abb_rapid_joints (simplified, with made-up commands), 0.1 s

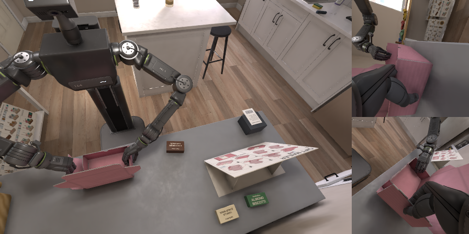R joints 76 57 -87 111 89 -56 -39, 474 -165 933, 16 -16 -97, 7 99 -15, 0, tips 13 32 105, 15 42 105, 4 43 105, -10 42 104, -24 42 92. L joints 58 54 -91 106 93 -14 -76, 484 95 846, 56 -23 -80, 15 97 -18, 16, tips 13 -25 104, 18 -53 106, 3 -54 105, -11 -54 102, -23 -56 92. Torso joints 740. Base. Camera 787 193 1689, -50 22 -84, 30 95 7
T_ROB_R: MoveAbsJ [76.3,56.7,-87.3,110.8,88.7,-56.0,-38.7], v10, fine, tool0;
T_ROB_R: g_MoveTo 0.0;
T_ROB_R: Set_thumb [12.6,31.7,105.3];
T_ROB_R: Set_index [15.4,41.7,105.2];
T_ROB_R: Set_middle [4.0,43.0,104.9];
T_ROB_R: Set_ring [-10.3,42.4,103.7];
T_ROB_R: Set_little [-23.8,42.4,92.3];
T_ROB_L: MoveAbsJ [58.0,54.0,-91.4,106.1,92.6,-13.9,-75.8], v10, fine, tool0;
T_ROB_L: g_MoveTo 15.9;
T_ROB_L: Set_thumb [12.6,-25.1,104.4];
T_ROB_L: Set_index [17.5,-53.3,105.5];
T_ROB_L: Set_middle [3.4,-53.8,104.9];
T_ROB_L: Set_ring [-10.5,-53.7,101.8];
T_ROB_L: Set_little [-23.2,-55.7,91.9];
Set_torso [739.8];
Set_base [0.0,0.0,0.0];

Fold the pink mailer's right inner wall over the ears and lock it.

T_ROB_R: MoveAbsJ [77.3,55.0,-87.8,111.2,86.3,-57.6,-35.1], v80, fine, tool0;
T_ROB_R: Set_thumb [14.6,52.7,96.3];
T_ROB_R: Set_index [16.4,33.7,101.2];
T_ROB_R: Set_middle [4.0,41.0,103.9];
T_ROB_R: Set_ring [-10.3,37.4,100.7];
T_ROB_R: Set_little [-23.8,40.4,91.3];
T_ROB_L: MoveAbsJ [57.4,53.5,-91.9,105.2,91.0,-12.6,-75.7], v40, fine, tool0;
T_ROB_L: g_MoveTo 16.4;
T_ROB_L: Set_thumb [12.8,-25.2,104.4];
T_ROB_L: Set_index [17.5,-53.5,105.6];
T_ROB_L: Set_middle [3.5,-54.0,104.9];
T_ROB_L: Set_ring [-10.5,-53.8,101.7];
T_ROB_L: Set_little [-23.2,-56.0,91.9];
Set_torso [741.0];
